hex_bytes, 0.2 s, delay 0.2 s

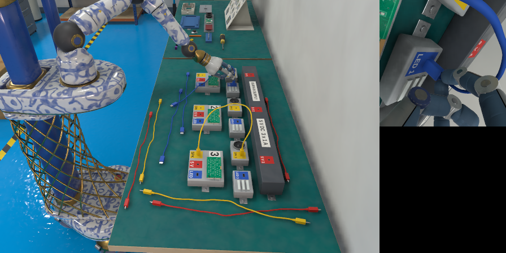R 192 713 1312, 81 59 -2, 58 -81 -3, 14, tips 0 28 102, 8 2 145, -7 2 144. Base. Camera 780, -1 61 80, 100 2 0

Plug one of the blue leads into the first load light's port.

8027AD821800800800E1F800800800800800800800800800800800800
